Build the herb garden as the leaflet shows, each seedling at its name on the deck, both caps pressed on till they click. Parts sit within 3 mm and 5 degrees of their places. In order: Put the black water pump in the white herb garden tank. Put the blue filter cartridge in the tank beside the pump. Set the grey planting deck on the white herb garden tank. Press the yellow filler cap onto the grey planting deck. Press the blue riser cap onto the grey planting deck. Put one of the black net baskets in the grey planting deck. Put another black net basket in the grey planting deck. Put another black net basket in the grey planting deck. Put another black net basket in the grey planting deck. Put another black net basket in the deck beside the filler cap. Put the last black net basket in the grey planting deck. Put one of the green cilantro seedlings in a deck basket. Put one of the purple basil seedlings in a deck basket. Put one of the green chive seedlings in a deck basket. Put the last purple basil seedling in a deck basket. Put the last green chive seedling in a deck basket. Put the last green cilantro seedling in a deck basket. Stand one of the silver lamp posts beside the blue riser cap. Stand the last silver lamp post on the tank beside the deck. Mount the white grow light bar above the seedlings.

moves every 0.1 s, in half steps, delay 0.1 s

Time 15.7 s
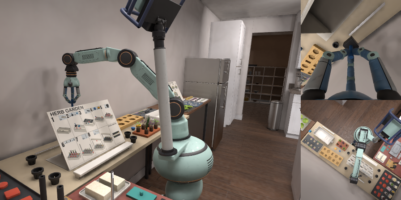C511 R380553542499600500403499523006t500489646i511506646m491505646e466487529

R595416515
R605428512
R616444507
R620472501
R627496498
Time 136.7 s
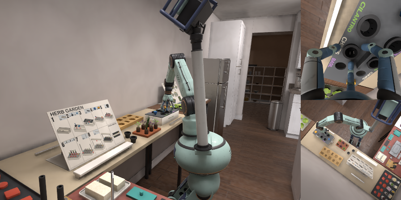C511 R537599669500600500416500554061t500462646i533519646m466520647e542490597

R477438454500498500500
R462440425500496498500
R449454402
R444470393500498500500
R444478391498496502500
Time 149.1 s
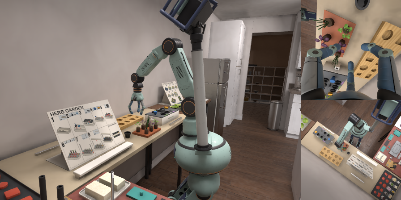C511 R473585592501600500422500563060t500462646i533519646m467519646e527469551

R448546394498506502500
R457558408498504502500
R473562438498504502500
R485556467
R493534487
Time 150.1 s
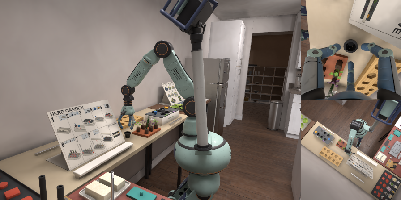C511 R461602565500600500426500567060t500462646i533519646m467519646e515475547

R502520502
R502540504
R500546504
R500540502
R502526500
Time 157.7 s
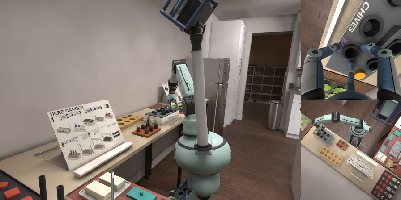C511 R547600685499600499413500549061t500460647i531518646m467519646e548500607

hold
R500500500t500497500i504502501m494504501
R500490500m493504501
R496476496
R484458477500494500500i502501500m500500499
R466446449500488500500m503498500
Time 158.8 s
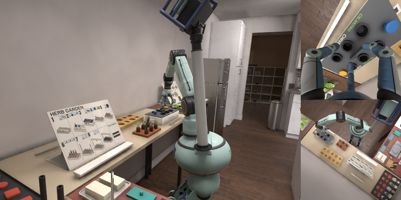C511 R532587664499600501407499536067t500459647i536521647m464521647e541482588

R426484394498482500500
R428488396498482500500
R428490396498484500500
R428492396498484500500
R426492394498484502500
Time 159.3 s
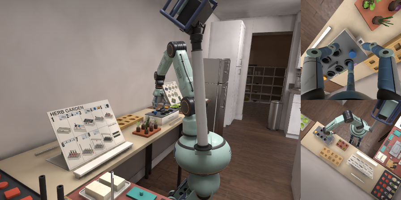C511 R513583636500600501402500521067t500459647i536521647m464521647e536471567

R426494394498484502500
R428496394498482500500
R426500394498482500500
R428502396498484502500
R430508398498484502500
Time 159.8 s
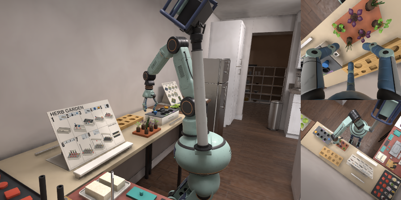C511 R493581607501600501400500505067t500459647i536521647m464521647e536467551

R435514407498484500500
R449524430498486500500
R465530455498490502500
R484520479498494502500
hold
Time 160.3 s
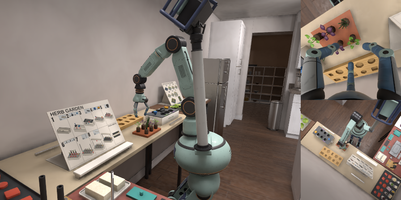C511 R478586585501600501400501492067t500459647i536521647m464521647e532467547

hold
hold
hold
R500526500
R500556500
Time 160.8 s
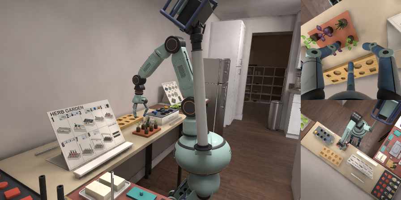C511 R478587585500600500400500491067t500459647i536521647m464521647e531467547

R500576500
R500582500
R500574500
R502560500
R500532500
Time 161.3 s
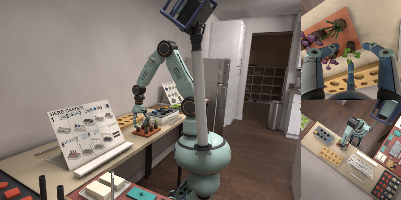C511 R478606585500600500400500491067t500459647i536521647m464521647e520474555

hold
R500500500
hold
Rt500506500i494497500m506497500
R500500500t500512500i489494500m511494500
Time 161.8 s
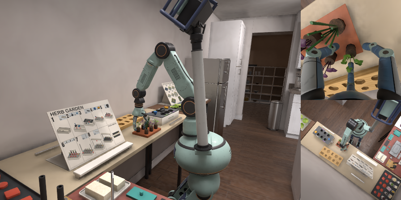C511 R478610585500600500400500491067t500459647i536521647m464521647e517475556

Rt500513500i489494500m511494500
Rt500513500i489493500m511493500
Rt500509500i492495500m509495500
Rt500505499i494496498m506496498
Rt500504499i495497499m505497499
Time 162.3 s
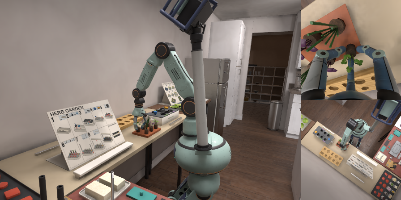C511 R478610585500600500400500491031t500477647i521512647m479512647e517475556

Rt500503499i496498499m504498499
Rt500505498i495497498m505497498
Ri495497498
R500496500t500504499i495497498m505497498
R500476500
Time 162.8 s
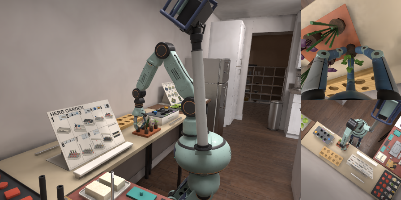C511 R478610585500600500400500491025t500480646i518510646m482510646e517475556

R500452500
R500422504500494500500
R501398512500490500500
R504392532500488500500
R506402559500486498500
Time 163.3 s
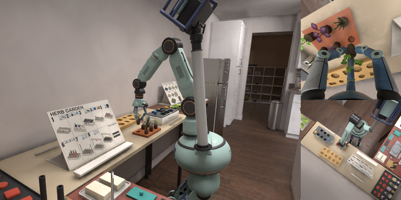C511 R478591587499600500401499486025t500480646i518510646m482510646e528469550

R511430589498486498500
R517456612498486500500
R525478624500488500500
R531492623502488498500
R537500619502488498500
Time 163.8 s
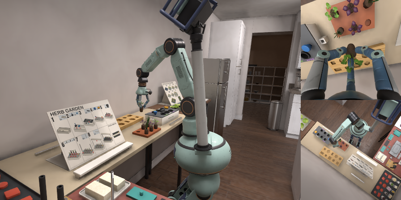C511 R483576614499600499404499473025t500480646i518510646m482510646e531469555

R541502618502490500500
R547504620502490500500
R551506620502490498500
R551508614502490498500
R556508613502490500500
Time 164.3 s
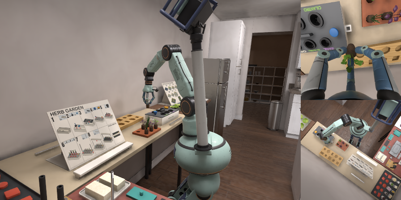C511 R495577646500600499407500464025t500480646i518510646m482510646e529477573

R562510611502492500500
R564514605502492500500
R565518597502492500500
R565524589502492500500
R551532564
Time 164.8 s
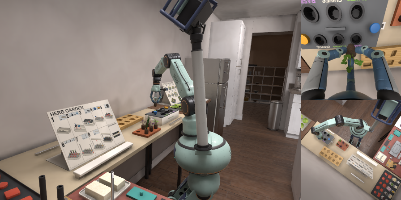C511 R512580675500600499410499456025t500480646i518510646m482510646e533490594

R533536539502496498500
R515524517
hold
R500500500502500500500
hold
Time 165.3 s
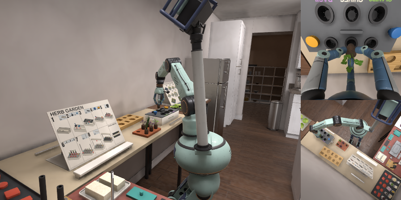C511 R518586682500600499411500454025t500480646i518510646m482510646e536497602

hold
R498524498
R498548498502500500500
R500556500
R500550500
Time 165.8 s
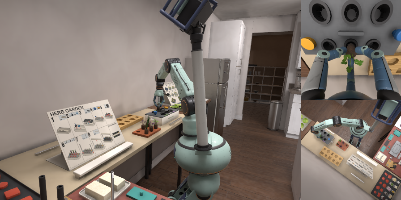C511 R518592682500600501411500454025t500480646i518510646m482510646e535498602

R500530500
hold
hold
Rt500503499i496498499m504498499
Rt500501500i499499500m501499500
Rt500499500i501501500m499501500
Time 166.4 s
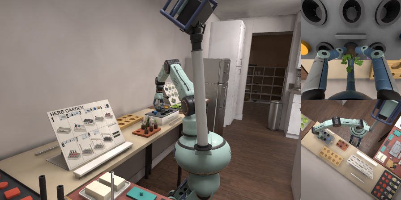C511 R518598682500600501411500454025t500480646i518510646m482510646e535500604

Rt500497500i503502500m497502500
Rt500495500i504502500m496503500
Rt500484500i514508500m486508500
Rt500482500i515508500m485508500
Rt500487500
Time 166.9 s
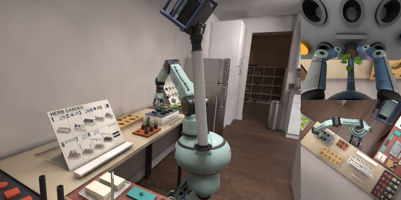C511 R518598682500600501411500454040t500472647i524514647m476514647e535500604

Rm494503500
Ri502502500
Rm499501500
hold
hold
R500472500
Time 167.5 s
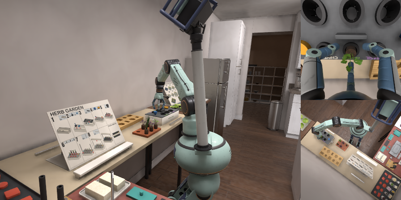C511 R518598682500600501411500454066t500459647i535521647m465520647e535500604

R500438500500502500500
R498410502
R494398498
R482408477498502500500
R468432449
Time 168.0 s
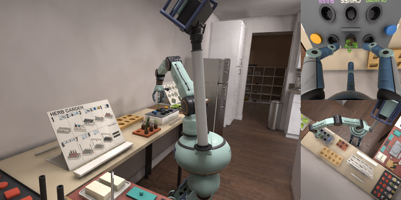C511 R517577681500600501411500455066t500459647i535521647m465520647e536494600

R460474421498502500500
R458510398
R462526389500502500500
R465528387500504500500
R465524387
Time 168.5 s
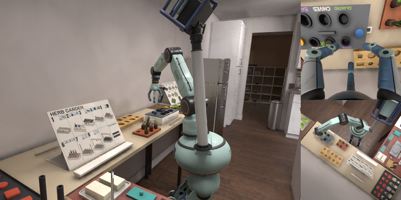C511 R507575657500600501410501457066t500459647i535521647m465520647e533481582

R463522387498502500500
R465516387
R463514385498502500500
R461512383
R461510385498502502500
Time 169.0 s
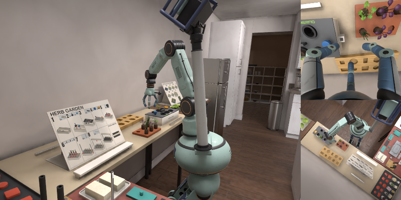C511 R496580625501600501409501459066t500459647i535521647m465520647e533471563

R460510393
R461514403496502500500
R469524431
R479532460
R489522483
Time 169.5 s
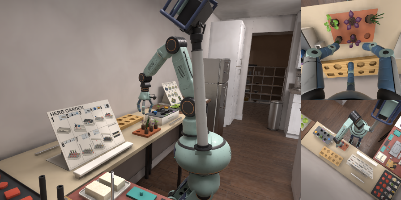C511 R487585600501600501408501460066t500459647i535521647m465520647e533467551

hold
R500500500
hold
hold
hold
hold
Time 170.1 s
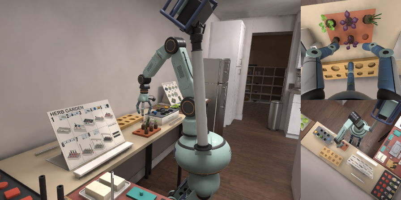C511 R486587599500600500408500460066t500459647i535521647m465520647e532468552

R500528500
R500556500
R500576502
R500582502
R500576500
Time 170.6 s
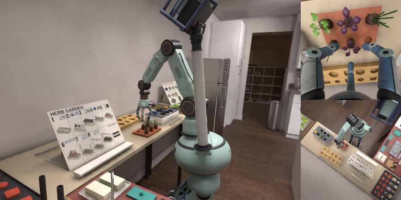C511 R486600599501600499408500460066t500459647i535521647m465520647e527471557

R500560500
R500532500
hold
hold
R500500500
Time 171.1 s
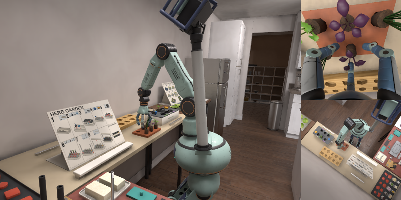C511 R486610599500600500408500460066t500459647i535521647m465520647e520476563

Rt500506500i495497500m505497500
Rt500512500i490494500m510494500
Rt500513500i490494500m511494500
Rt500513500i489494500m511494500
Rt500511500i489494500m511494500
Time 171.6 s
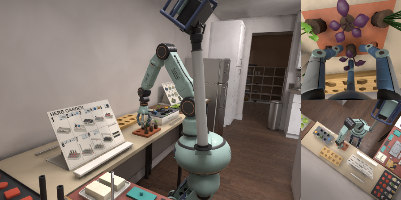C511 R486610599500600500408500460044t500472647i526515647m474515647e520476563

Rt500506500i495497500m505497500
Rt500504500i495497500m505497500
Rt500504498i496497498m504497498
R500496500t500506498i494496497m506496497
R500476500t500505498
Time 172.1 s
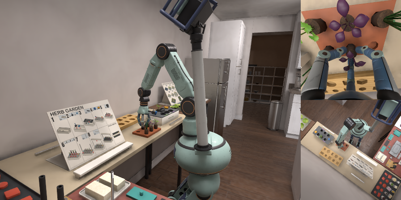C511 R486610599500600500408500460026t500480647i518511647m482510647e520476563

R500450500
R504420500m505498498
R508394507500502500500
R515380517
R524384530
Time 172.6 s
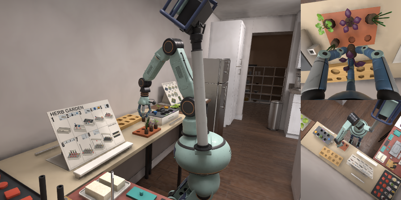C511 R487590600500600500408500461025t500481647i518511646m482510646e529469555

R542402553
R558424577
R567458593
R572486604
R574506608500502498500
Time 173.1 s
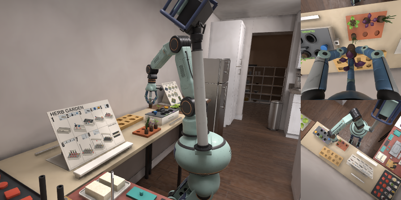C511 R501570619499600500408499461025t500481647i518511646m483511646e539466551

R574516608
R576520610
R574522610
R574526610
R572526608504502498500
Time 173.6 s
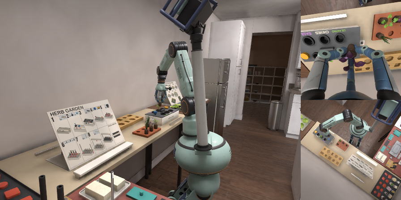C511 R521574648500600499408499462025t500481647i518511646m483511646e539472571

R572524608
R574526608
R570528602
R565532595502502500500
R551536572
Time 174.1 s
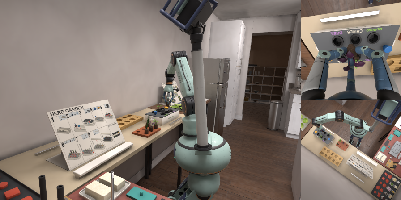C511 R540580677500600499407500463025t500481647i518511646m483511646e545486594

R533536547m504497498
R516522523
R505508508
hold
hold
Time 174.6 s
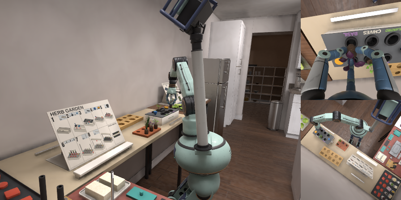C511 R546586686500600500407500463025t500481647i518511646m482510646e549495603

hold
R500526500498500498500
R500550500496500496500
R500556500
R502550500
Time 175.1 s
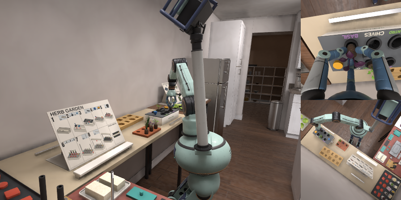C511 R546593686502600498407501463025t500481647i518511646m482510646e548497605

R500530498
hold
R500500500
hold
Rt500503499i496498499m503498499
Rt500501500i499499500m501499500
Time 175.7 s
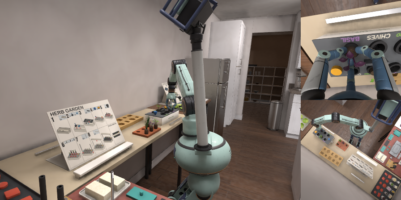C511 R547598686502600499407501463025t500481647i518511646m482510646e548500607

Rt500499500i501500500m499501500
Rt500497500i503501500m497502500
Rt500495500i504503500m495503500
Rt500483500i514508500m486508500
Rt500481500i515509500m484509500
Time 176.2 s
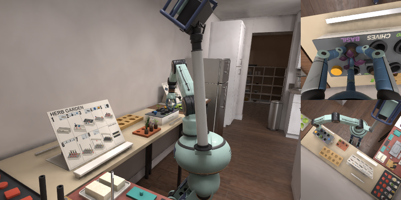C511 R547598686502600499407501463031t500477647i521512647m480512646e548500607

Ri511506500
Rm494503500
Rt500499500
R500496500
R500480500
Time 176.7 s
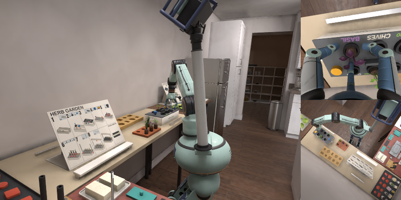C511 R547598686502600499407501463066t500459647i535520647m465520647e548500607

R500466500
R500474500
hold
hold
hold
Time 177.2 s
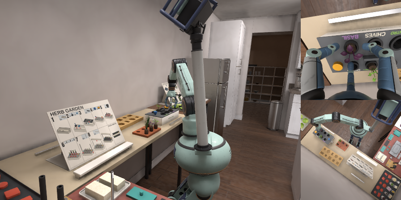C511 R547593686502600499407501463066t500459647i535520647m464520647e548498606

R498486500t500507500i495497500m505497500
R498468500t500511500m510495500
R500454500t500506500i495497500m506497500
R496448494t500505500i495497500m504498500
R481444464t500503499i498499499
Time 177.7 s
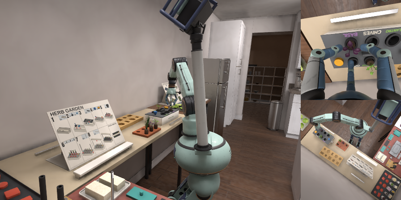C511 R546585685502600499407501463051t500468647i530517647m472517647e548496604

R463446429t500506498i494497498m506496498
R451460402t500502499i497499499m502499499
R446478390t500504499i495497499m505497499
R444490387t500498501i501500501m499501501
R446496390498502502500
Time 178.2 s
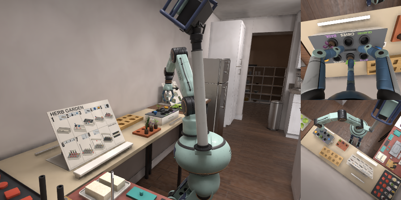C511 R535575663502600500407502463039t500473646i524514645m476514645e543480586

R444500387i502501501
R444502387
R446504388
R445506385
R444508387500500502500
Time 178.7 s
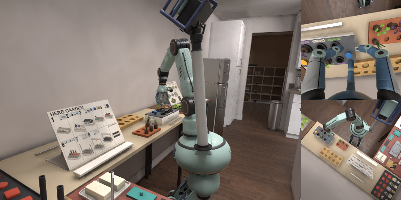C511 R520575632501600500407501464044t500471647i526515646m474515646e540469563

R444508389
R445510385
R444512387
R444514389498502502500
R446516392
